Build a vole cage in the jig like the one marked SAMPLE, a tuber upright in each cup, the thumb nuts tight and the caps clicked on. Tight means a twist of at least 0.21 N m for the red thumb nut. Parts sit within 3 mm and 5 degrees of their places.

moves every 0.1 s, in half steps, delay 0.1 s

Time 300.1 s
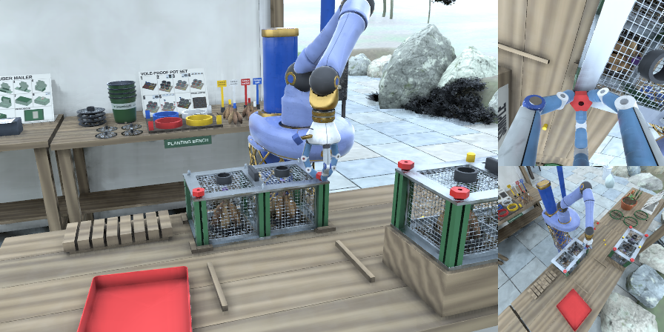C519 R547605533500600500503500600023t500481645i517510646m483510646e580498593

R498496500500556500500t500499500i500501500m500501500
R498498500500528500500t500499500i501500500m499501500
Rt500498499i501500499m499500499
Rt500498499i501501499m499500499
R500498500500500500500t500494500i505503500m495502500
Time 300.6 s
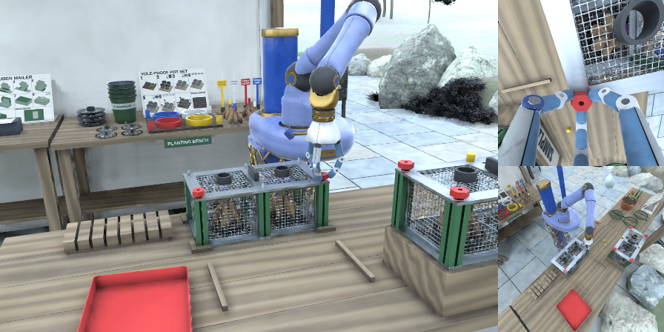C519 R547605533500600500547500588028t500479646i519511646m481512646e584501593

Rt500491501i508504501m491504500
Ri507504501
Rt500495501
R500500500500498500500m498501500
R500498500500482500500i501501500
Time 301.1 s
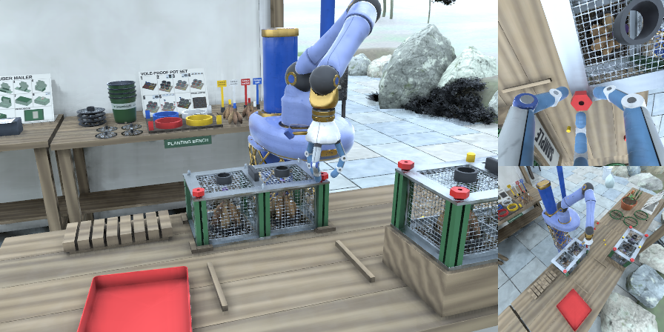C519 R547605533500600500547500588045t500469646i526515647m473516646e584501593

R500494500500462500500
R500496500500430500500i501500500
R500498500500404500500
R500500500500390500500
R500498502500388500500
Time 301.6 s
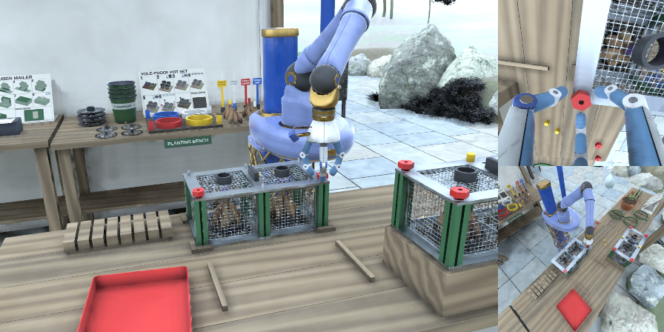C519 R547604533500600500502500600047t500469647i528516647m472516646e580498594

R500498502500388500500
R500500500500388500500
R500500500500388498500
R500500500500388498500
R500498500500388500500
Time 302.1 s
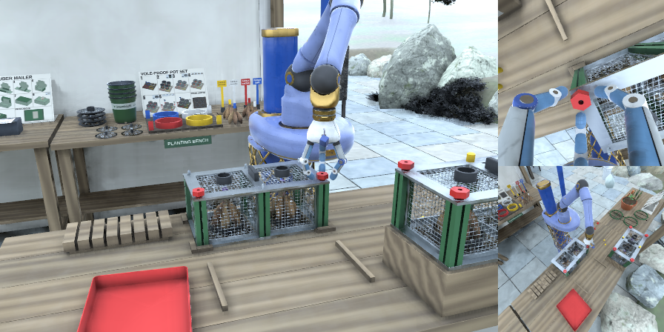C519 R547604533500600500416500554047t500469647i528516647m472516646e570492594

R500500500500388500500
R500498500500388500500
R500500500502386500500
R500500500502388498500
R500500500500388498500
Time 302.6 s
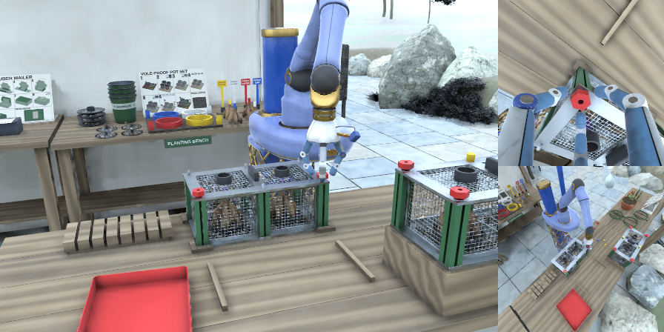C519 R547604533500600500410500455047t500469647i528516647m472516646e561489594

R498500500500388498500
R500498500500388500500e476498500
R500498500500388500500
R500500500500388500500
R500500500502386500500
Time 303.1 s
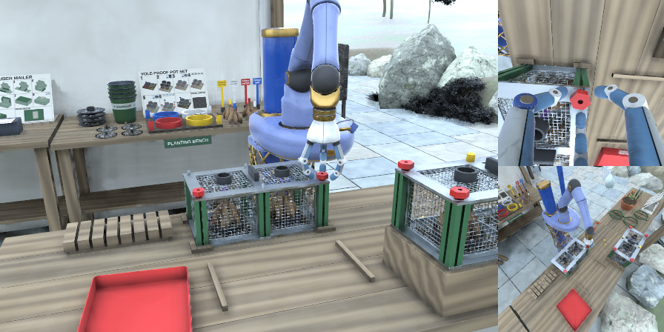C519 R548604533500600500491500400047t500469647i528516647m472516646e553488595

R500500500502386500500
R500500500502390498500
R500500500500388498500
R500502500500388498500
R500502500500392500500t500503500i497499500m502499501
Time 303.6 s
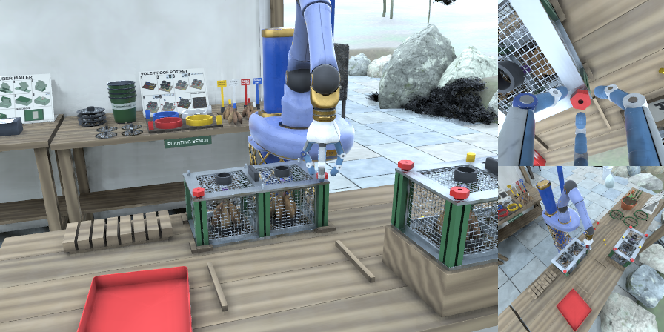C519 R548604533500600500581500441047t500469647i528516647m472516646e545488594

R500502500500410500500t500509500i493496500m506497501
R500504500500434500500t500512500i490494500m510495500
R500502502500464500500t500505500i493496500
R500500500500490500500t500507497i490494496m511494496
R500500500500516500500t500516492i479488488m520488489
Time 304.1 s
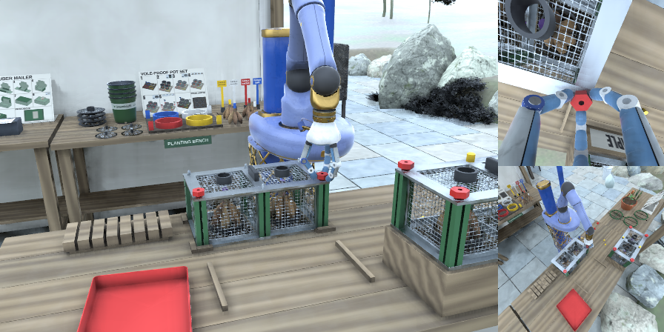C519 R548605533500600500600500508029t500478647i520511647m480512647e540488594

R500500500500538500500t500519491i477487486m522487487
R500498500500570500500t500518491i477487486m521487487
R500498500500600500500
R500498500500612500500t500519491i476487485m522486486
R500498500500614500500t500522489i473485482m525485483
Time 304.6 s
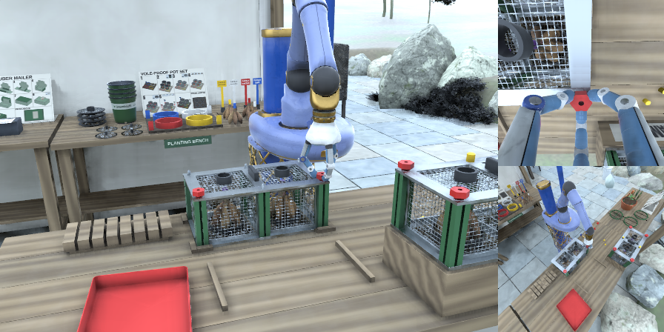C519 R548605533500600500593500462023t500480645i518510646m484510645e543488594

R500498500500614502500t500524487i470484479m527483480
R500498500500614502500t500525486i469483478m528483479
R502498500500614500500t500524486
R500498500498614500500i470484479m528483480
R500498500500614502500
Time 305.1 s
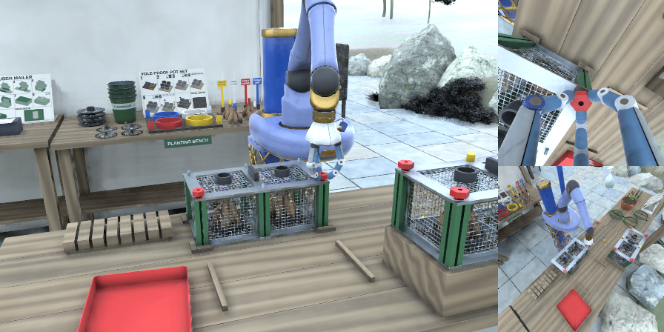C519 R547605533500600500514500401022t500481645i517510645m484510645e551488594

R500498500500614502500e540506500
R500498498500614500500
R500498498498614500500
R500498498500612502500
R500498500500614502500
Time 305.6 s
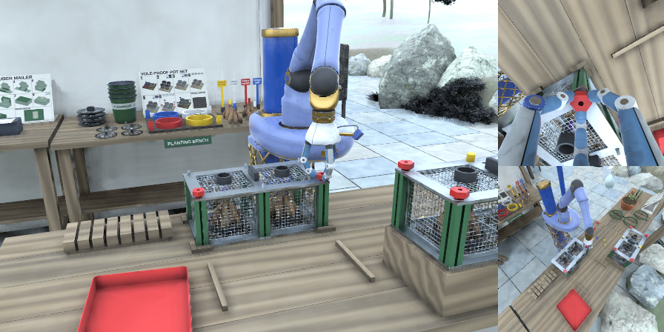C519 R547605533501600500422501437022t500481645i517510645m483510645e560490594

R500498500500614502500
R500498500500614502500
R500498498500614502500
R500498498500614500500
R500496500498614500500
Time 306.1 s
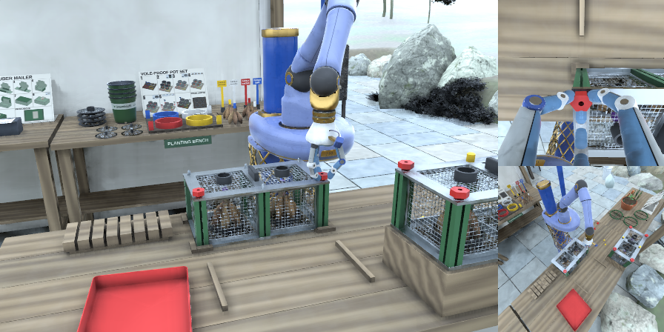C519 R547605533500600501406500535022t500481645i517510645m483510645e569493594

R500498500500614502500
R500498500500614502500
R500498500500614502500
R498496500500614500500t500523487i471483479
R500496500500610500500t500518491i477486486m522487486e540528498
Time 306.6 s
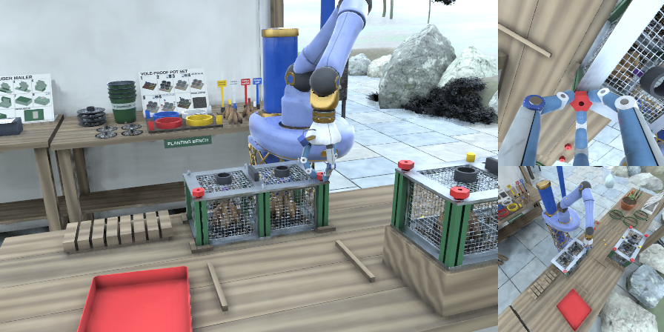C519 R547605533500600500483500598022t500481645i517510645m483510645e578497593

R500498500500586500500t500506497i492495496m508495496
R500496500500556502500t500499500i500501500m499500500
R500498500500528500500t500499500i500501500m499500500
R500498500500510500500t500499500i501501500m498500500
Rt500498500m498500500
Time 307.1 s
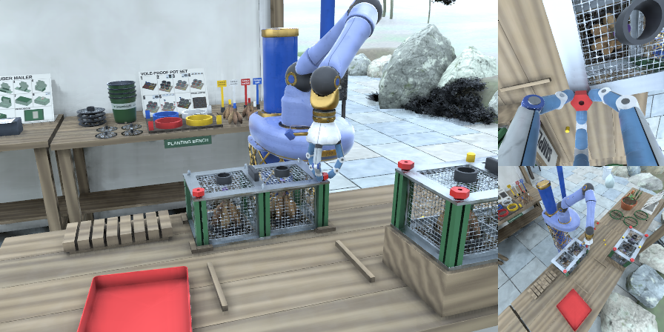C519 R547605533500600500547500588027t500479646i519511646m482512646e585502593

Rt500494500i504503500m495502500
Rt500491500i508505499m492504500
Rt500492501i508505500m493504501
Ri505503501m495503501
R498500500500496500500i502501501
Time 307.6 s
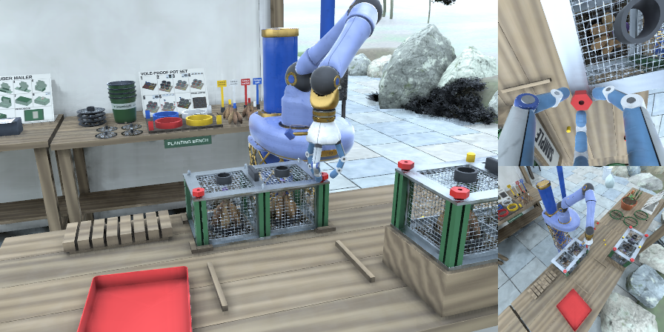C519 R547605533500600500547500588042t500471646i526515646m475515646e585502593

R498496500500482500500t500499500
R498494500500462500500
R500496500500430500500m499500500
R500498500500400500500
R498498500500384500500
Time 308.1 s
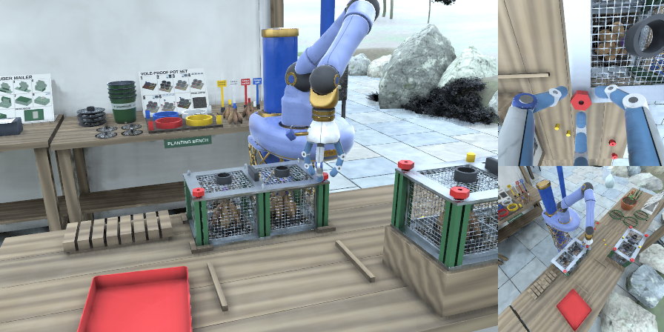C519 R547604533500600500521500598047t500468646i528516647m473516647e582500594

R500498502500382500500
R500500500500382500500
R500500500500382500500
R500500500500382498500
R500498500500382498500
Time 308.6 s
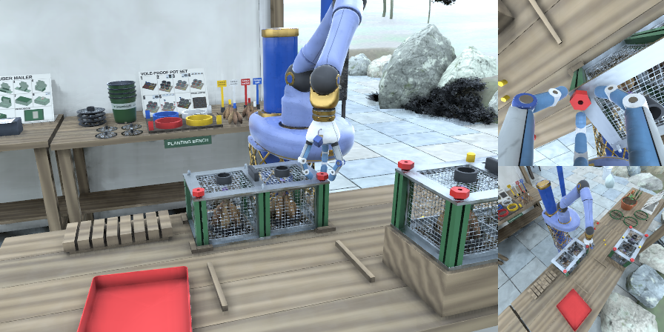C519 R547604533500600500425500566047t500468646i528516647m472516647e572494594

R500498500500384500500
R500500500500382500500
R500500502502382500500
R500500500502384498500
R500500500500382498500
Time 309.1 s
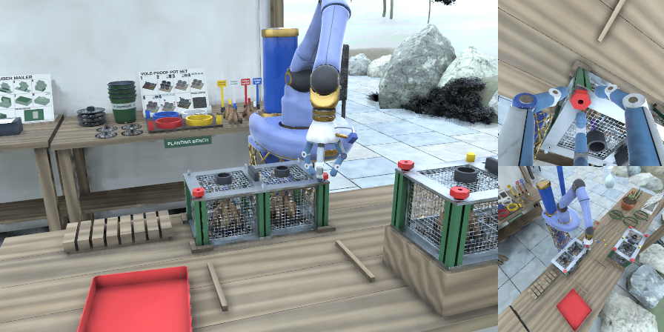C519 R547604533500600500406500466047t500468646i528516647m472516647e563490594

R500500500500382498500
R500500500500384500500
R500498498500384500500
R500498500502382500500
R500500502502384498500
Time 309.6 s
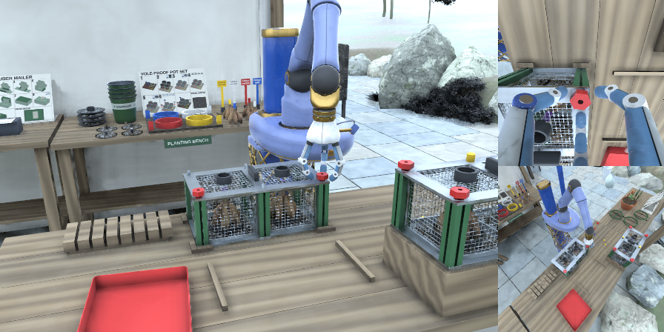C519 R547604533500600500485500401047t500468646i528516647m472516647e554488594

R500500500500384498500
R500500500500382500500
R500500500500380500500
R502500500502384500500
R500500500502384500500
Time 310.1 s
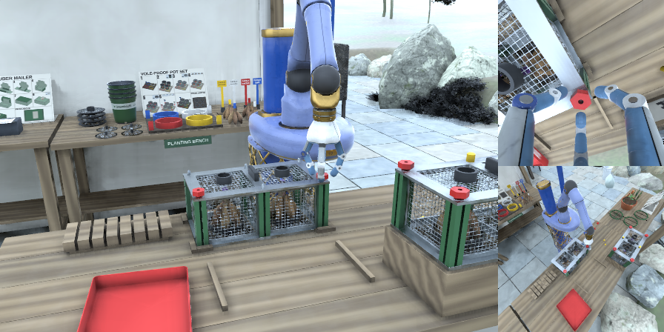C519 R548604533500600500580500440047t500468646i528516647m472516647e545488594

R500500500500384498500e476502498
R500500500500384498500
R500500502500382500500
R500502500500382500500
R500502500502386500500t500502500i497498500m503499500
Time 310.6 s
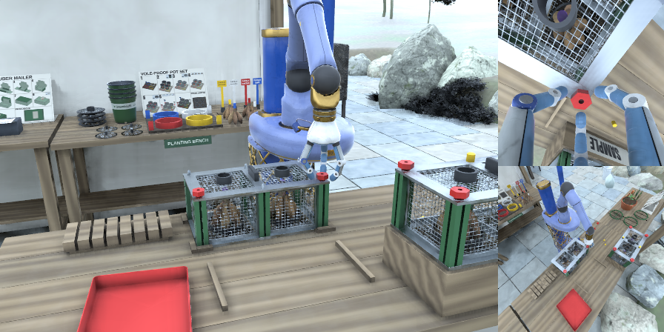C519 R548604533500600500592500540047t500468646i528516647m472516647e538488594

R500502500502408500500t500508500i492496500m508496500
R500502500500432498500t500511500i489494500m511494500
R500502500500462498500t500506500i495497500m505497500
Rt500507498i490494496m510494496
Rt500517492i478487487m521488487
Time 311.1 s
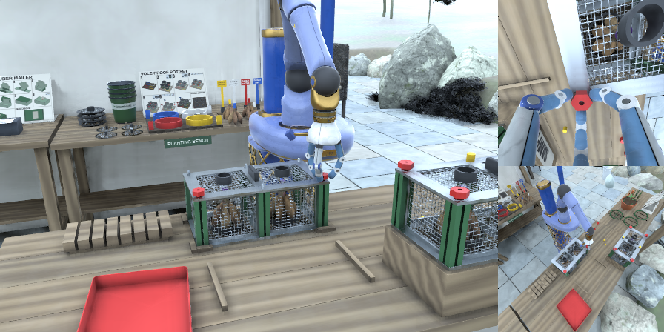C519 R548605533500600500541500591029t500478646i520512647m481511647e532490593

R500500500t500525486i468481477m531482478
Rt500519491i474485484m524486485
Rt500517492i476486486m522487487
R500498500500504500500
R500498500500518500500i476486485
R500498500500538500500
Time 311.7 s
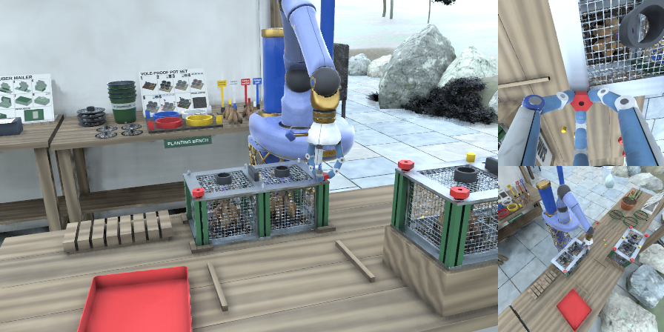C519 R548605533500600500541500591023t500481645i518510646m483510645e532490593

R500498500498572500500
R500498500498602502500
R500498500500616502500t500518491i474486484m524486485
R500498500500618500500t500521489i471484481m527485482
R500498500500618500500t500524486i468483477m529483479
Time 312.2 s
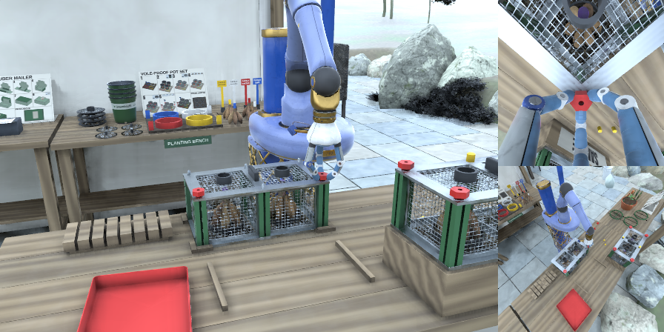C519 R548605533500600500590500544023t500480645i518510646m484509645e538489593

R500498500500618500500t500525485i467482475m531483477
R500498500500618502500
R500498500500618502500i467482476
R500498500500618502500
R500498500498618500500
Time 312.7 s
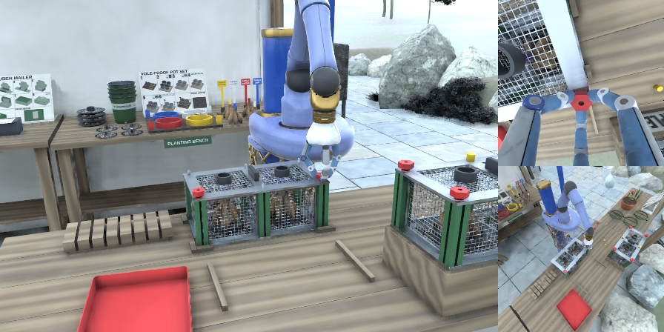C519 R547605533500600500581500441022t500481645i517510646m484510645e546488593

R500498500498618500500
R502498500500618500500
R502498500500618502500
R502498500500620502500
R500498500500618500500e540506500
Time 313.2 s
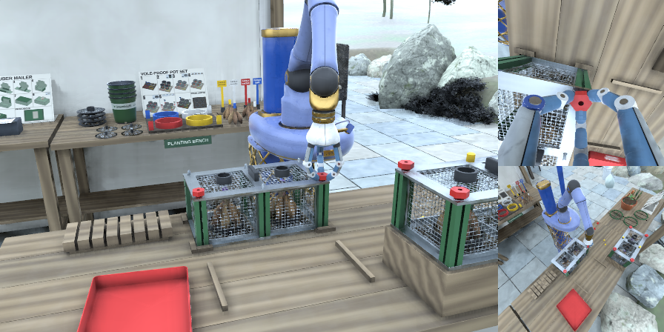C519 R547605533500600500487500401022t500481645i517510646m484509645e554489594

R500498500500618500500
R500498500500618502500
R500498498500618502500
R500498498500618502500
R500498498500618500500
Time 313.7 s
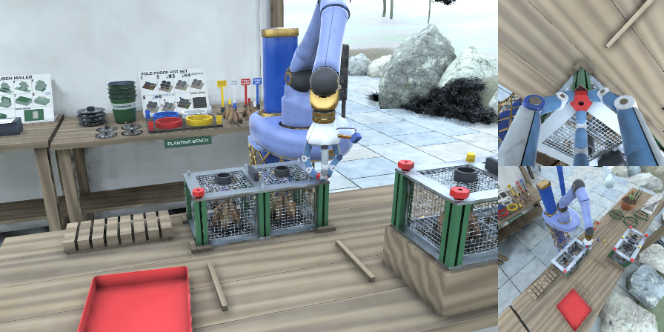C519 R547605533500600500407500464022t500481645i517510646m484510645e563491594

R500498498500618500500
R500496498500618502500
R498496498500618502500t500524486i466484475m530481477
R498498498500614502500
R498496498500590500500i464486475m527479478
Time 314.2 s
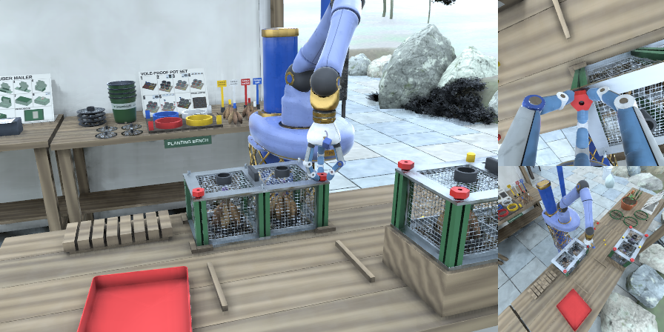C519 R547606533500600500424500565022t500481645i519508646m486512645e573494593

R496496498500560500500
R496496498500532500500i462489475m524476479
hold
Ri460491474m522474479
hold
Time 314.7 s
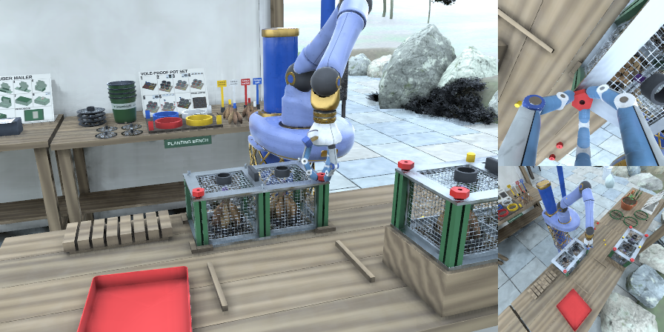C519 R548606533500600500462500592023t500481645i521506646m488513645e577497593

Rt500519490i468490481m520482484
Rt500507497i488497496m507493496
Rt500499500i501500500m500501500
Rt500499500m499500500
Rt500498500i501501500m499500500
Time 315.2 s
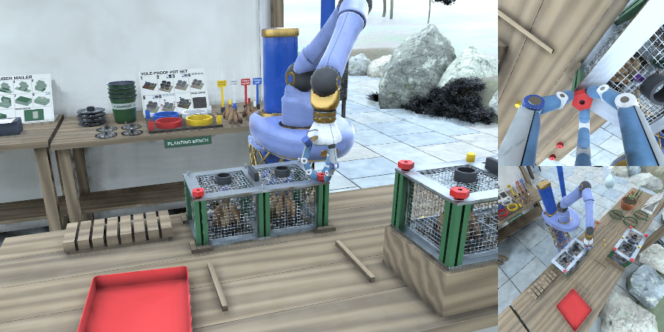C519 R548605533500600500462500593027t500479645i522507647m486515646e577497593

Rt500498500i502501500m499500499
Rt500494500i505504500m494502499
Rt500490500i505506500m489502500
Rt500492501i503506500m489501501
Rt500496501i501505500m493499501
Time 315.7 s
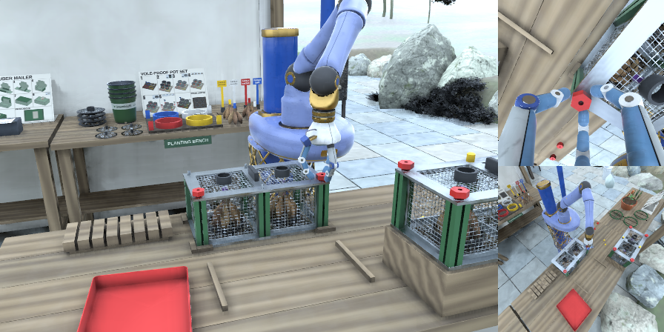C519 R547605533500600500463500593041t500471646i526511646m478517646e577497593

hold
Ri500502500
hold
hold
R505476506500492500500t500497500i503502500m497501500
R515456513500480500500
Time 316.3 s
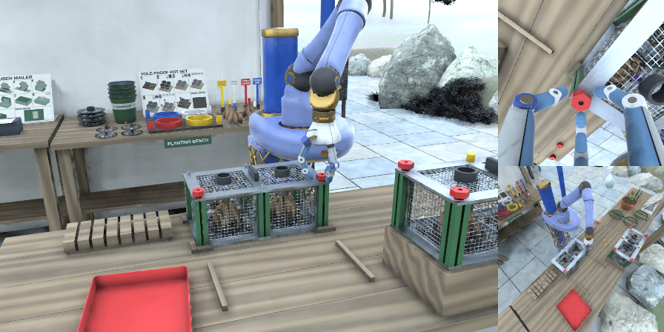C519 R547605533500600500462500593046t500469647i527515646m474516646e577497593

R543464530500452500500
R569486548500424500500i501501500
R584502558500408500500
R588510560500406500500
R588516560502404500500
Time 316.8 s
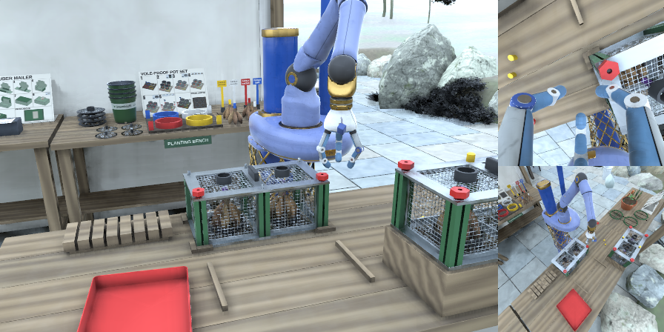C519 R562600544500600499417500556052t500466647i530517647m471517646e576488605

R588518560502406500500
R588520560502406500500
R588520560502406498500
R586522558502406498500
R586522560500406498500
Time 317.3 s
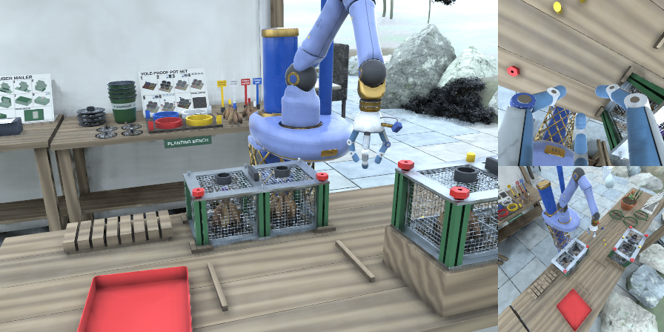C519 R586605560500600500404500473052t500466647i529517647m471517646e577483614

R586522558500406500500
R586524558502406500500
R586524558502406498500
R586524560502406498500
R586524560500406498500
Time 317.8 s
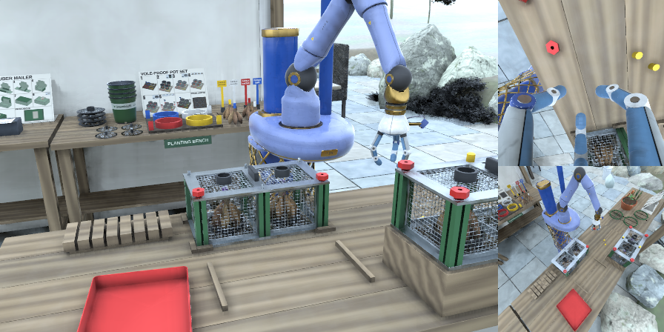C519 R608611575500600500458500409052t500466647i529517647m471517646e581484618

R586526558502406500500
R586526558502406500500
R586528558502406498500
R586530558502406498500
R586532556500406498500
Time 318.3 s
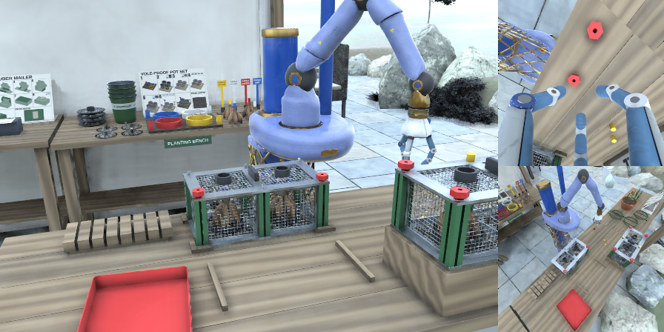C519 R631618591499600500542500409052t500466647i529517647m471517646e591489618

R582534554500408498500
R577536553502412498500e546542502
R558536539502430498500e538538500
R539532526500448498500e528532495
R517518512500474498500
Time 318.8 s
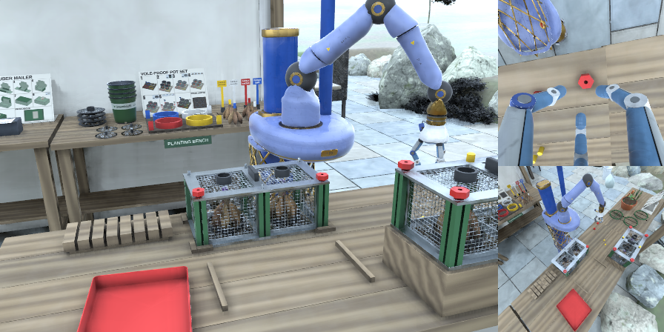C519 R650628603500600500592500462052t500466647i529517647m471517646e602499618

R504506504500492500500
hold
hold
hold
hold
R498516502
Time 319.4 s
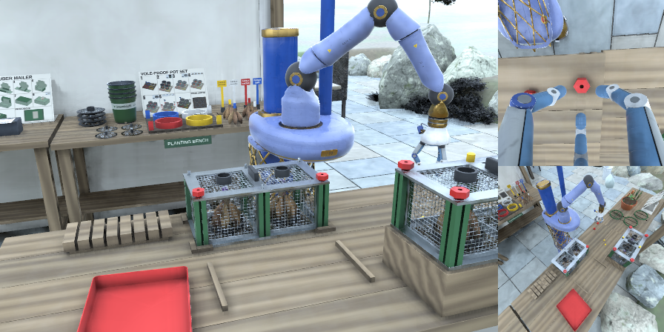C519 R651629604500600500595500469052t500466647i529517647m471517646e604502618

R499534506500498500500
R501544506
R501542506
R498538504
R498530502
